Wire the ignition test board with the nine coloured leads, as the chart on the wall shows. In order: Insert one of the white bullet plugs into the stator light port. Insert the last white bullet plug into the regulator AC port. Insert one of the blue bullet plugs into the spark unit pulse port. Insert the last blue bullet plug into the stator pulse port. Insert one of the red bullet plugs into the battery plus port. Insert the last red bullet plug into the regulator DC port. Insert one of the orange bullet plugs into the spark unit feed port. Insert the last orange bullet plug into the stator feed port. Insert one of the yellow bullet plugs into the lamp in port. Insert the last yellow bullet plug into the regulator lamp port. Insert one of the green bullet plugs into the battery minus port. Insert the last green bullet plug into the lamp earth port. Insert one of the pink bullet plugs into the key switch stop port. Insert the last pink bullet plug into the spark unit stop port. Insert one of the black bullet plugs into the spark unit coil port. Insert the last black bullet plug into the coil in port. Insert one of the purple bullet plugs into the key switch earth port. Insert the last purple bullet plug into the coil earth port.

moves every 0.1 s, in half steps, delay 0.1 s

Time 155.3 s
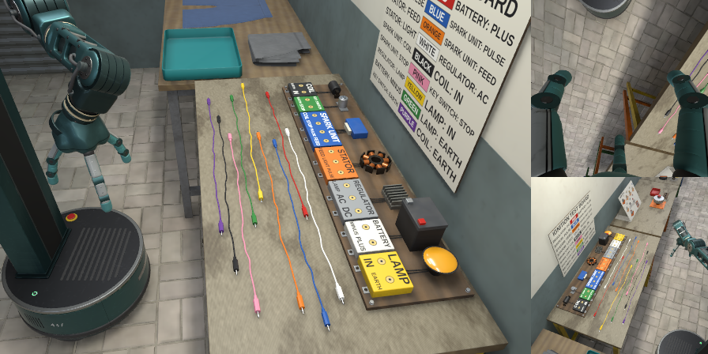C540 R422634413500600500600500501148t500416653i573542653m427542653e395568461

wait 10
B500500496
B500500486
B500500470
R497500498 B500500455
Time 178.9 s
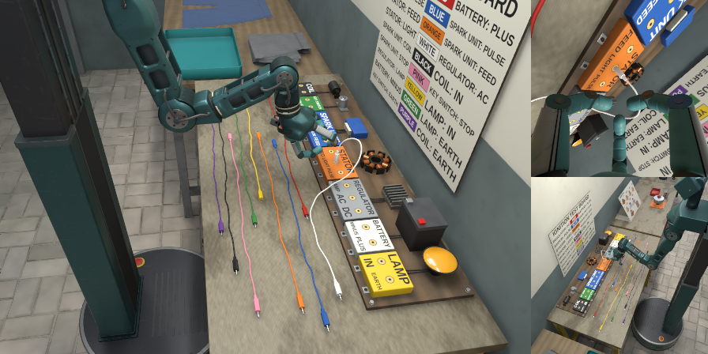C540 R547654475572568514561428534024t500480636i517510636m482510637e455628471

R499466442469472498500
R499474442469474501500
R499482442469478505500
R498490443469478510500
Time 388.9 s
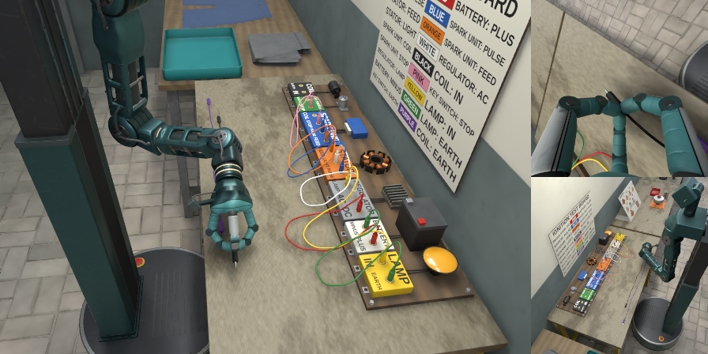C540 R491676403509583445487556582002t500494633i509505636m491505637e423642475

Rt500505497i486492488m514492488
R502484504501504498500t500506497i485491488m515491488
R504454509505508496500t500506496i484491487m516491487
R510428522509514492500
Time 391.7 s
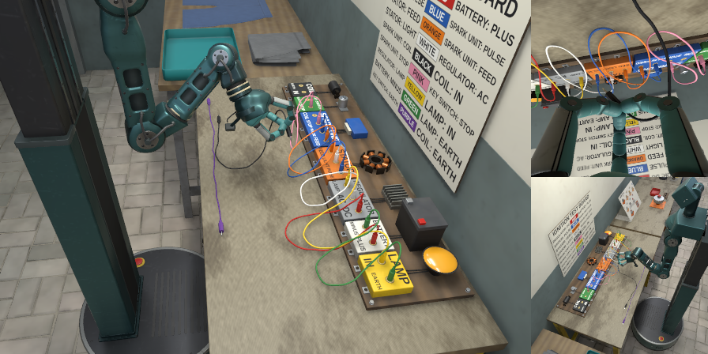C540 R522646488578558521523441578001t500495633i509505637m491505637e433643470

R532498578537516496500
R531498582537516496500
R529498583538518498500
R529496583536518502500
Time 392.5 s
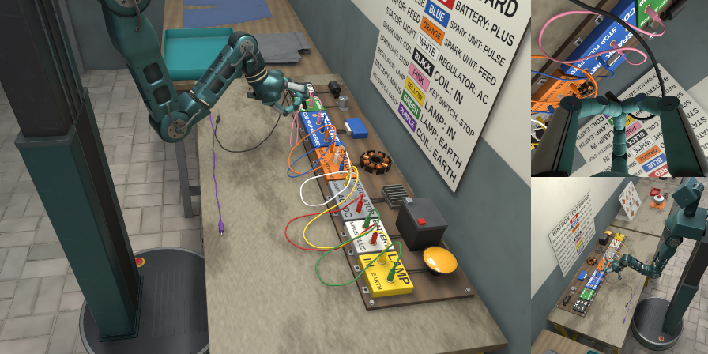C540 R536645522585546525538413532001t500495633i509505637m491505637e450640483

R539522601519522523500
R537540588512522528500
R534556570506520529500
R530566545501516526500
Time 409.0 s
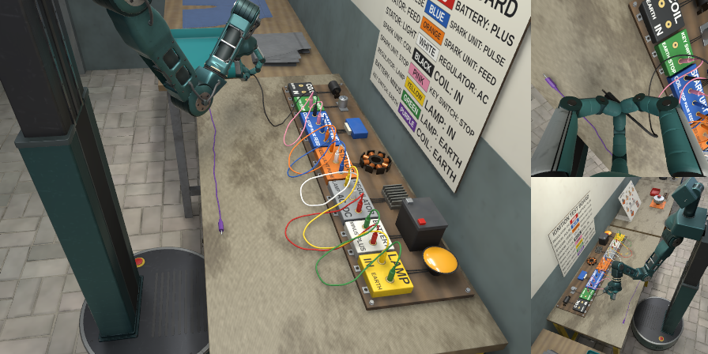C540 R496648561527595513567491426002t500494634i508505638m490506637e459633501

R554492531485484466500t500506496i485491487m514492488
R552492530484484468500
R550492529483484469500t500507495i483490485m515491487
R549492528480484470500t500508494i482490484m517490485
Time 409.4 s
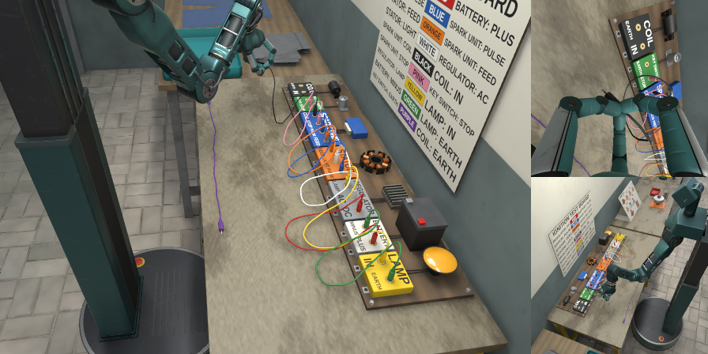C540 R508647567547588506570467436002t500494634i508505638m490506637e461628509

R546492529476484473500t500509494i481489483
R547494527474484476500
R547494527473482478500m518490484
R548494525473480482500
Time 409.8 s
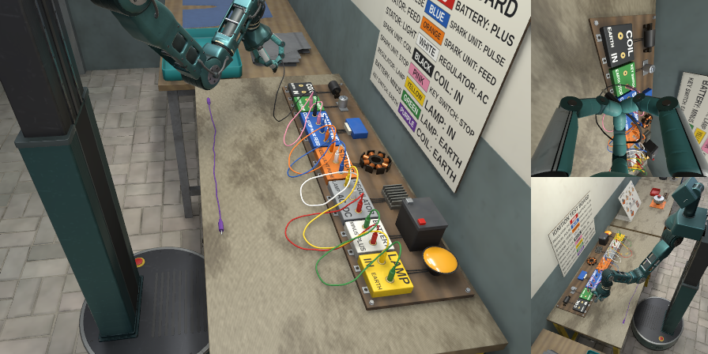C540 R518645572561579497569445453001t500494634i508505638m490506637e463622517

R547494527471478486500
R550498526472476489500
R551502527472474489500
R558508528474476485500
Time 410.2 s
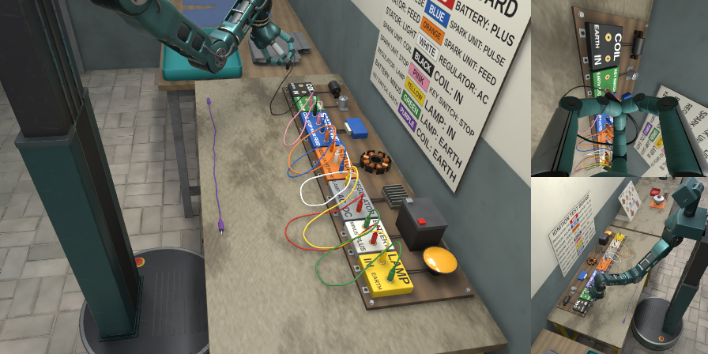C540 R528645578569572493569431477001t500494634i508505638m490506637e468613525

R560514532477480480500
R557520530484486484500
R550522526491490488500
R532514516
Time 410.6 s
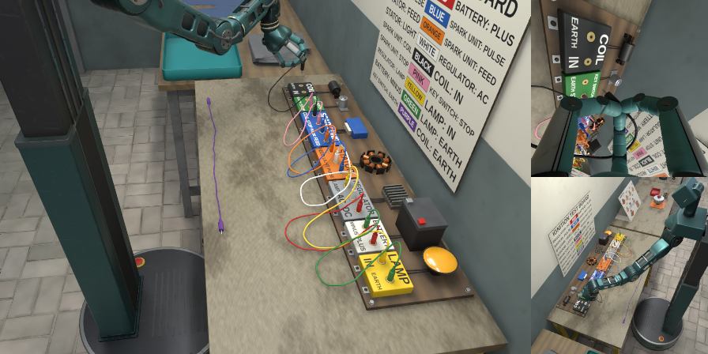C540 R540648584577563492562422494001t500494634i508505638m490506637e471603532

hold
Rt500508495i482490485m516491486
Rt500506497i485491488m513492489
hold
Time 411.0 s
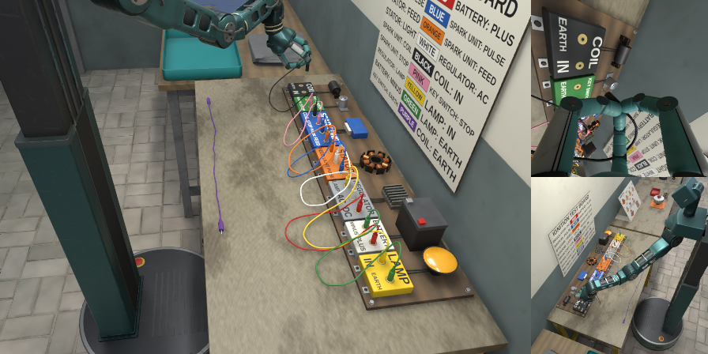C540 R542649585578562493562422494001t500494634i508505638m490506638e472602532

Rt500506496i485491487
R500502500
Rm514492488
hold
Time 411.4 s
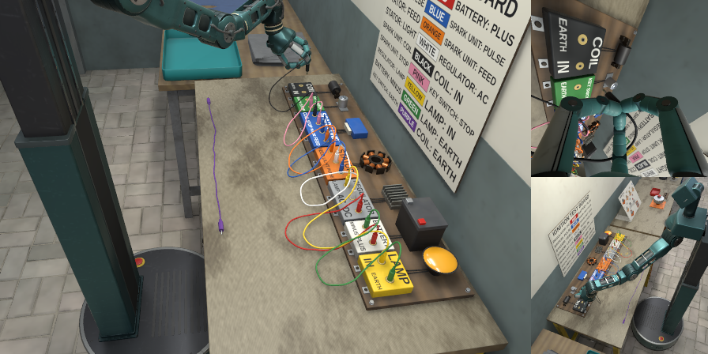C540 R542649585578562493562422494001t500494634i508505638m490506638e472602532

hold
R500504500
R500518500e500516500
R500534500e500532500
R500548500e500542500
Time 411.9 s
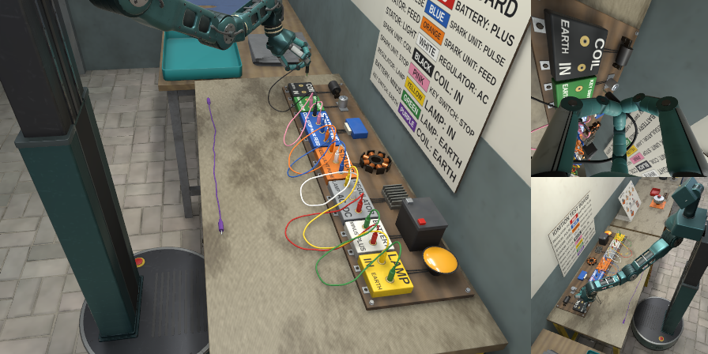C540 R542653584578562493562422494001t500494634i508505638m490506638e472605532

R502548501e500542500
R500546500e500542500
R500540500e500542500
R500530500e500542500
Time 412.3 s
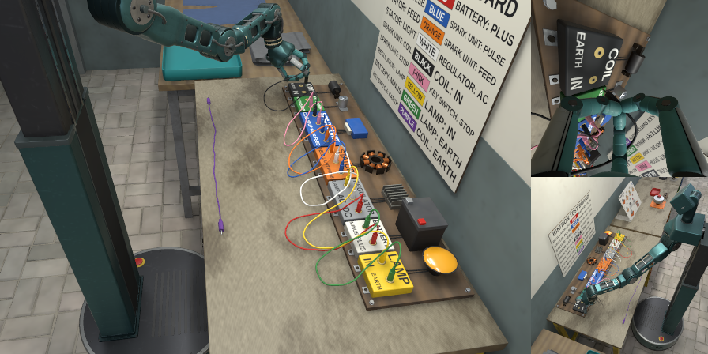C540 R542662585578562493562422494001t500494634i508505638m490506638e472614532

R500514500e500528500
hold
hold
hold
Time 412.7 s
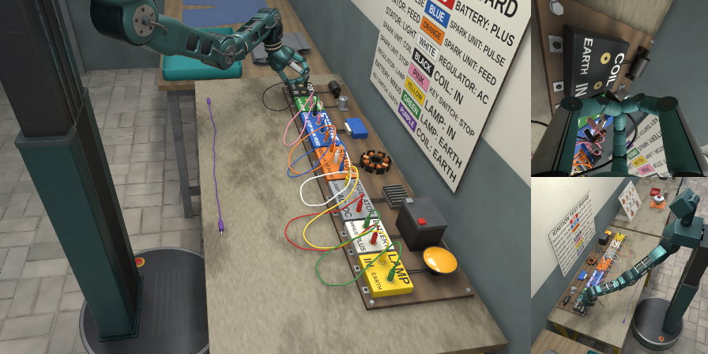C540 R542664585578562493562422494001t500494634i508505638m490506638e472617532

hold
R497502501
R495504501501500503500
R495506501
R497508501502500501500
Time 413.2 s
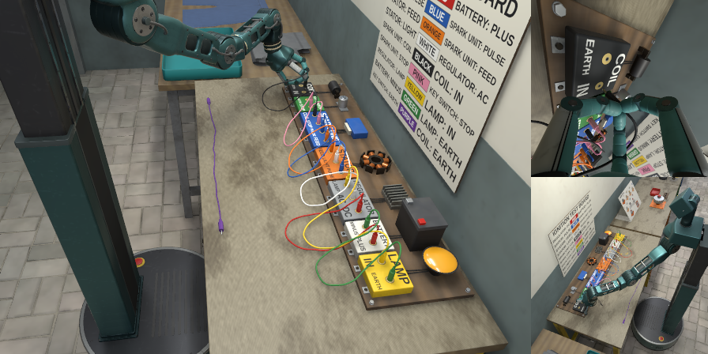C540 R541665585577563493563422494001t500494634i508505638m490506638e472617532

R500510500
R500510500
R500512500
R498514499499500502500
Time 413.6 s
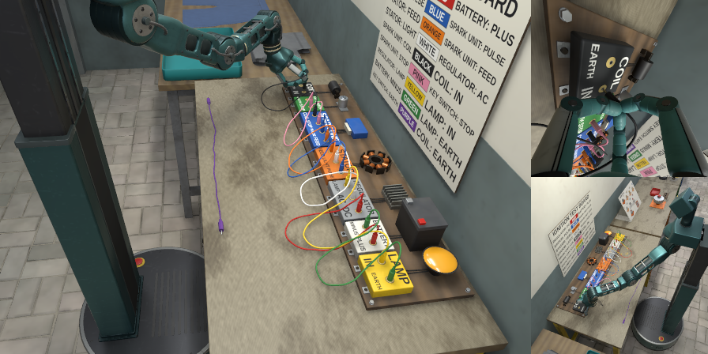C540 R541666585577563493563422493001t500494634i508505638m490506638e472618532

R499516497t500507495i484491486
R499518497t500508495i482490485m516491486
Rt500509493i481489482m518490484
Rt500510493i480489482m518489483
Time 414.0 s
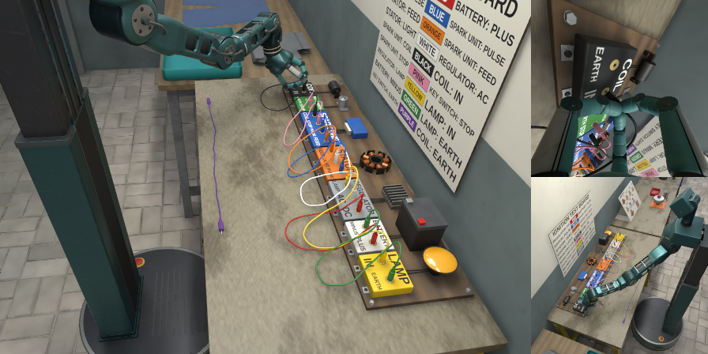C540 R541668585577563493563422493001t500495634i508505638m490506638e472617532

hold
hold
R498514499498500503500
R498518499
R498524496
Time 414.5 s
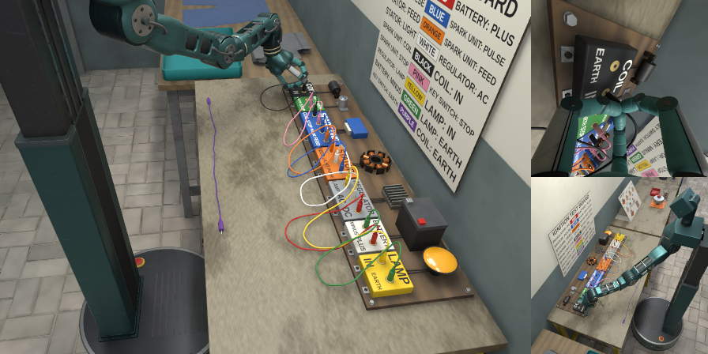C540 R541668585577563493563423494001t500495634i508505638m490506638e472616533

R496530495499500506500
hold
R499520497498500503500
R499512497498500499500
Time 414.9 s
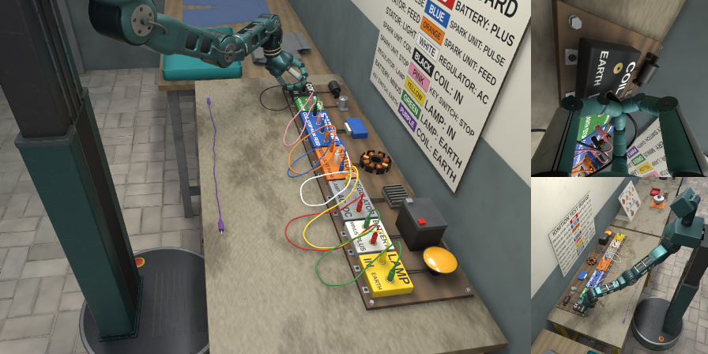C540 R541669585576564494564423493001t500495634i509505638m490506638e473616533

R501504498499500497500
R501502498
hold
hold
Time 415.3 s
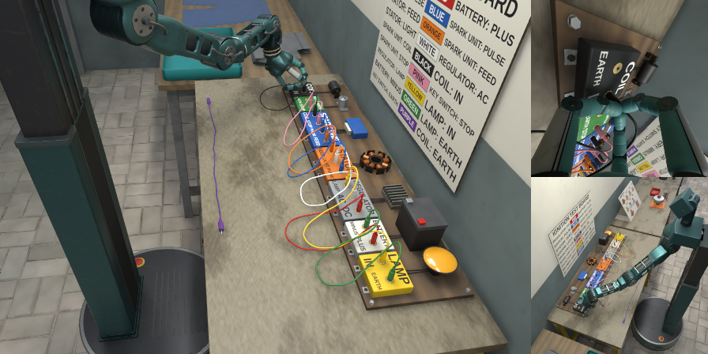C540 R541669585577563494563423493001t500495634i509505638m490506638e472618532

Rt500509493
R501502498t500504496i486492487m513493488
Rt500493501i499499495m502499495
Rt500486502i508504498m494504498
Rt500486503i509505499m492505499
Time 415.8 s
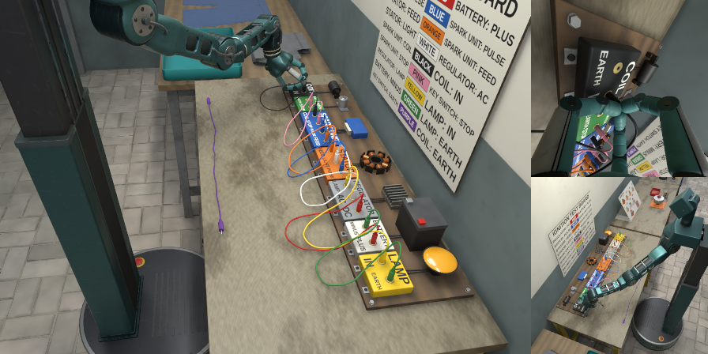C540 R541670585577563493563423493006t500490634i510506636m489506636e472618532

Rt500489503i510506500m491505501
Ri504503500m496502501
Rt500495502
R496500500t500495502
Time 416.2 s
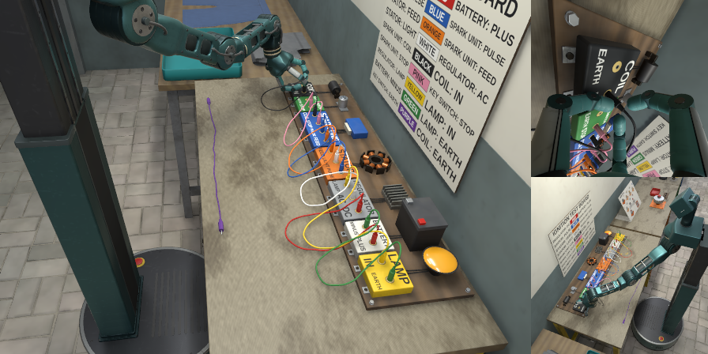C540 R541669585577563493563423493023t500482635i518510636m482510636e472617532

R482488499
R464472498497496501500t500495502
R457456491498492499500t500498501
R456448480500490496500t500502500
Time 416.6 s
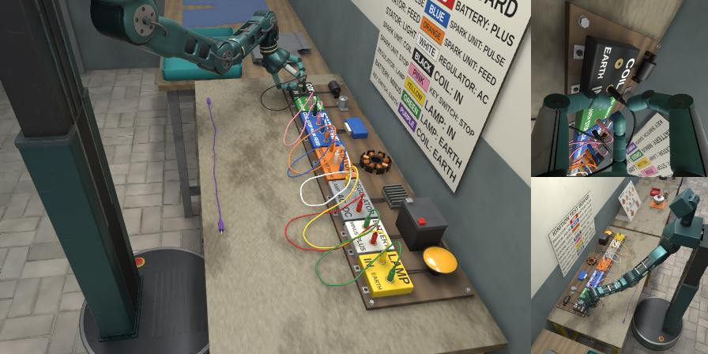C540 R535664584577564495564423496026t500477637i518510636m483510636e469623530

R463450468501492489500t500503499
R470456460504492481500
R475462451507490476500
R476468440507488472500
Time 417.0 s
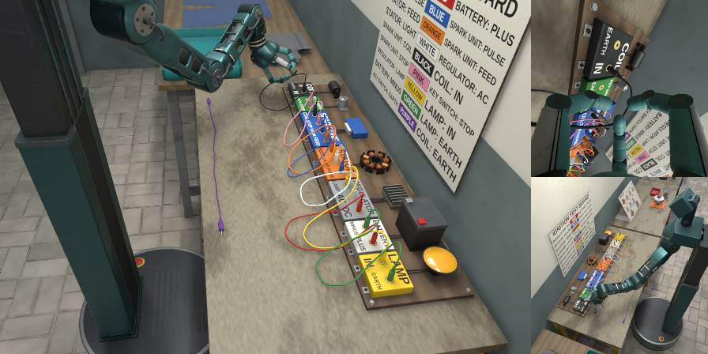C540 R529655577583555503555417497024t500480637i518510636m483510636e461635522

R476474429504484472500
R474480421501478473500
R473488411497472477500
R471494405491468479500
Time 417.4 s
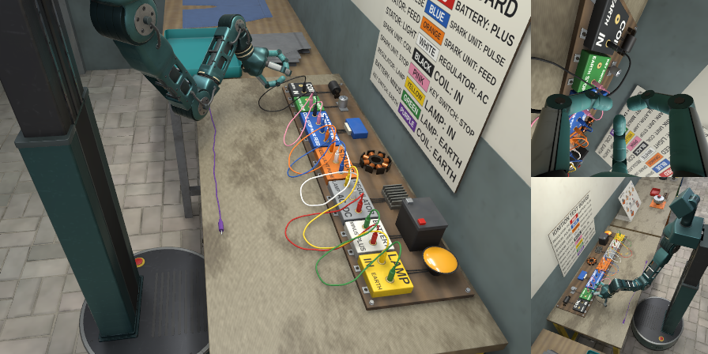C540 R523650562590540518540408503024t500480636i518510636m483510636e452649505

R470500403485468482500
R469502402479470484500
R468502403475472483500
R468504406472476484500
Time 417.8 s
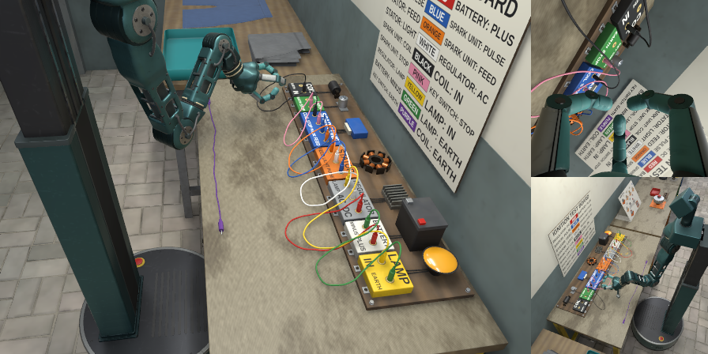C540 R517650542588533533526406523024t500480636i518510636m483510636e442657485

R471506414468482484500
R475506423465488485500
R479506435464490486500
R483506444463492488500
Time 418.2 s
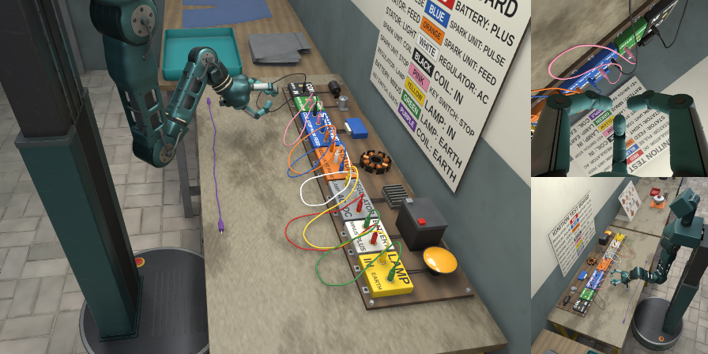C540 R511651526588532536513413547024t500480636i518510636m483510636e433658471

R487506451462492490500
R489506455460494489500
R491506460460494489500
R491504463461494492500
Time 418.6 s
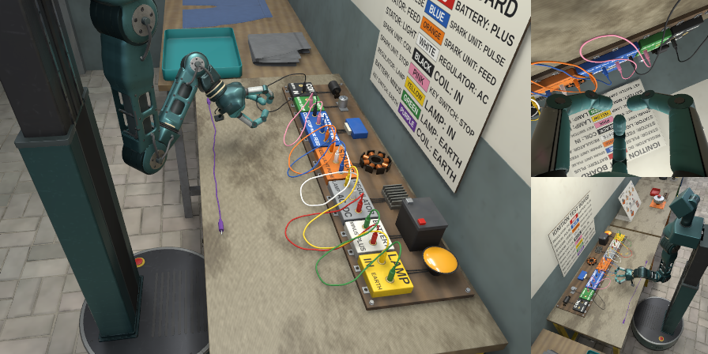C540 R508652516588535532503429570024t500480636i518510636m483510636e430658465

R492502466462492494500
R492502466462492494500
R493502468462492494500
R494500471461494496500
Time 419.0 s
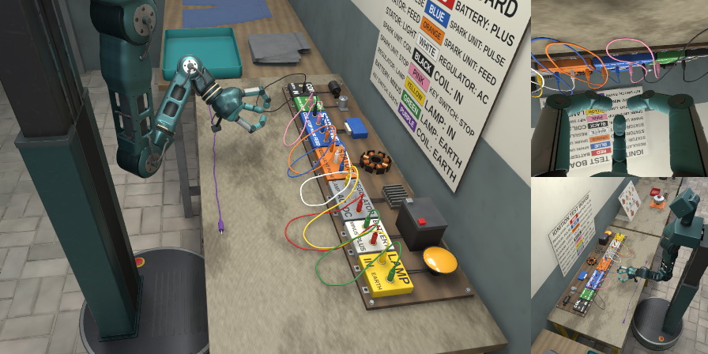C540 R507653509588539527496450587024t500480636i518510636m483510636e428658461

R494500471460494498500
R495500472459494500500
R495500472460494502500
R495498472461494503500
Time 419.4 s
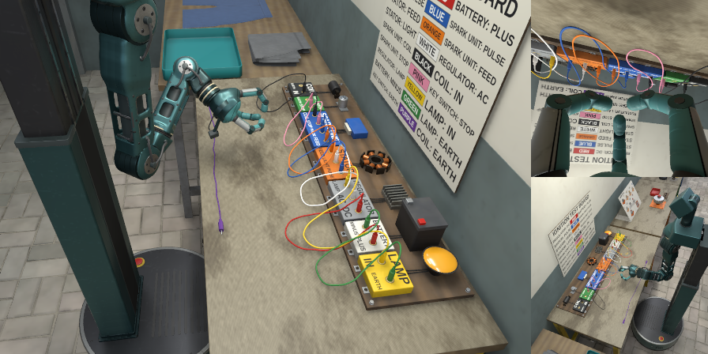C540 R505653503587546519491477597024t500480636i518510636m483510636e427658460

R494498471462494506500
R494498471461494508500
R494500471460496509500
R492500470462498510500
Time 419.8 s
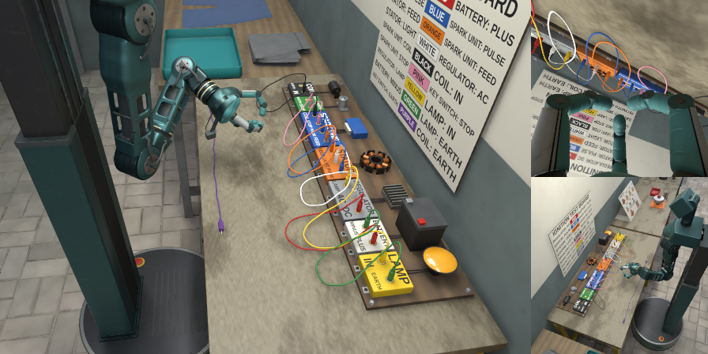C540 R504653496584554509487504599024t500480636i518510636m483510636e427658460

R493498468463498513500
R491498467463498516500
R490498465463500516500
R489498464464502519500
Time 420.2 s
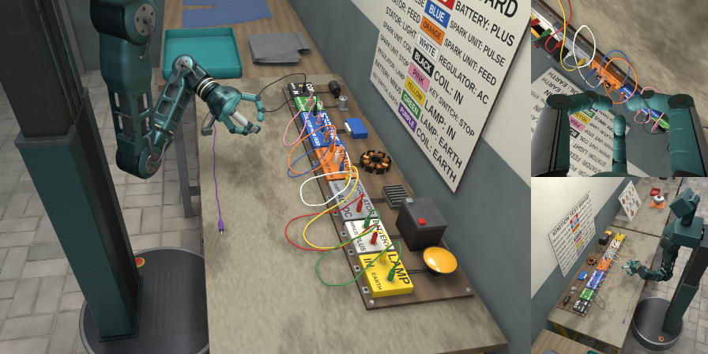C540 R502653489577563494484528595024t500480636i518510636m483510636e428658461

R488498461466504520500
R487498458467506522500
R485498457468506523500
R486498455469508526500
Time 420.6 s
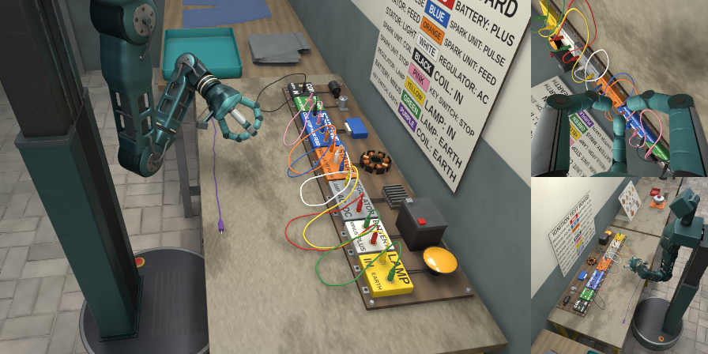C540 R499652480566571476481547586024t500480636i518510636m483510636e429658464

R485498450472510528500
R482500446474514529500
R477502439477516528500
R474504432481520529500
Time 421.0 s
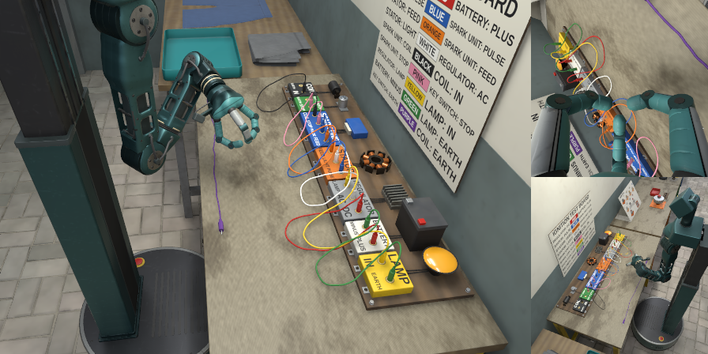C540 R495653469548577457478558578024t500480636i518510636m483510636e430658466

R468510422485526526500
R463518415491530525500
R459530414497532521500
R457538418503534518500
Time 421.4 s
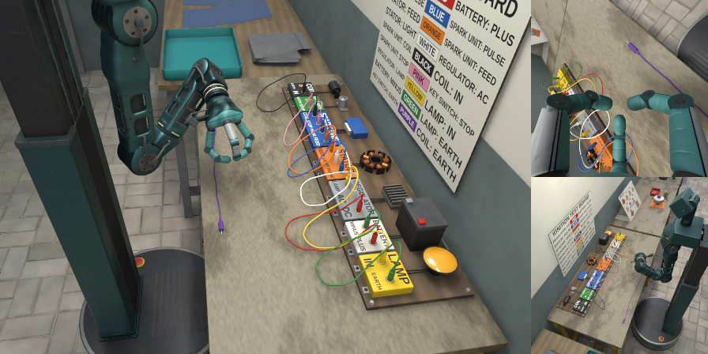C540 R487656451524580445482559579024t500480636i518510636m483510636e426658465

R464552429505536515500
R475562442503536511500
R487568458501528507500
R495564469500516504500
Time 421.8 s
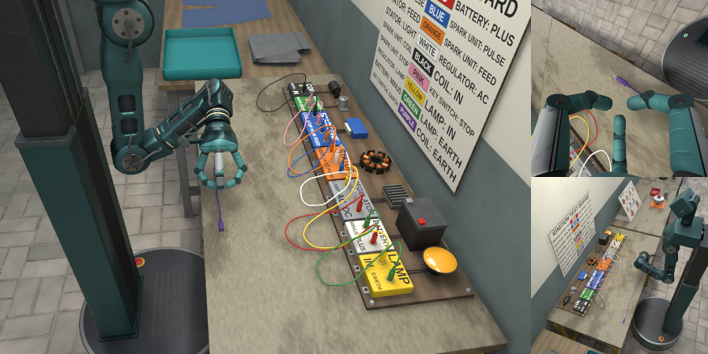C540 R480668439504583444497556583024t500480636i518510636m483510636e421657466

R498540483
R499516495499502502500
hold
hold
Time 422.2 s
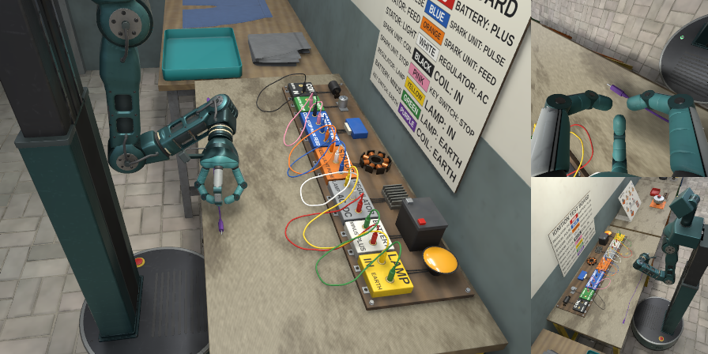C540 R480674437501583444498556583024t500480636i518510636m483510636e419657466

hold
hold
R501498498
R503498499
hold
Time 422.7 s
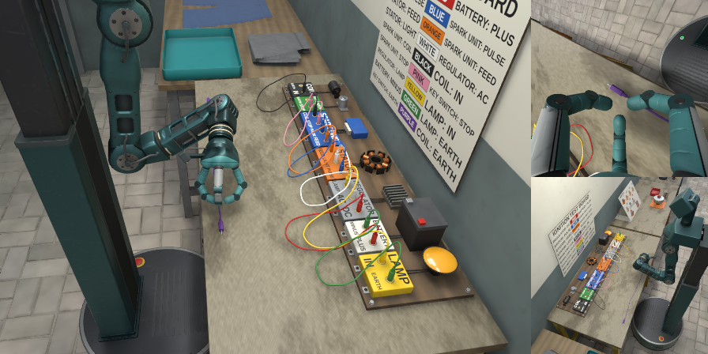C540 R480673437501583444498556583024t500480636i518510636m483510636e419657466

hold
hold
R500514488
R499530477501498498500
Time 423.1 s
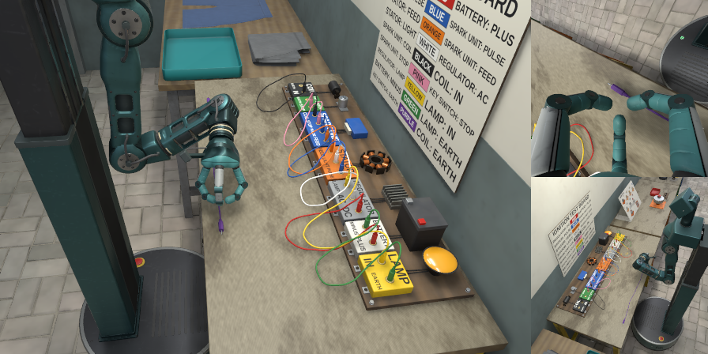C540 R480673437501583444498556583024t500480636i518510636m483510636e419657467

R499540474
R498542478
R500538484500498500500
R500530491
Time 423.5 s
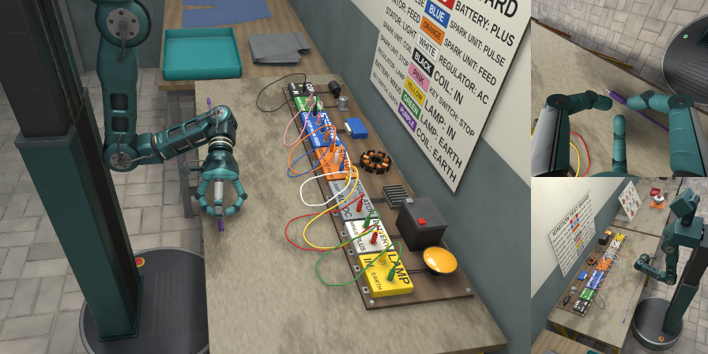C540 R480681432502583444498556583024t500480636i518510636m483510636e415656467

hold
R500506500i499500501
Rt500505500i497498501m504498500
hold
